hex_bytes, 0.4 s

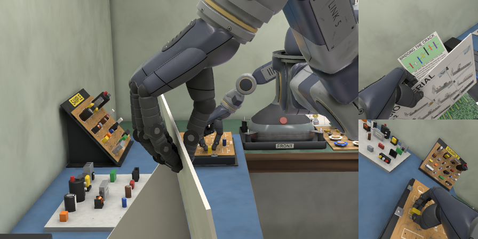R 83 476 1663, -4 100 -2, -99 -4 12, 10, tips 14 33 124, 23 57 126, 7 58 125, -10 42 56, -22 42 51. L -5 154 521, 6 99 8, 100 -5 -7, 0, tips 15 -39 123, 20 -52 125, 4 -50 124, -13 -47 121, -28 -50 109. Base. Camera 531, -1 22 97, 100 3 0

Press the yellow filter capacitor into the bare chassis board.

7F97FE80C800800800CC07FD7CF80480185C8018018348038027FC8187F77FE82A7FF8047FF800800800FFF800800800800800800800800800800800800800800800800800800
